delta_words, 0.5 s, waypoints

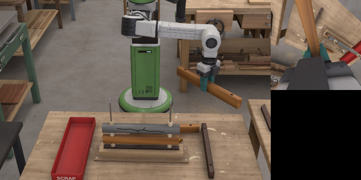R 289 849 1382, 0 100 0, -80 0 -60, 28. Base. Camera 1967, -1 53 85, 100 2 0

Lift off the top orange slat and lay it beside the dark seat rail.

R right 87 down 63 away 2 cw 18 close 28 B500500500
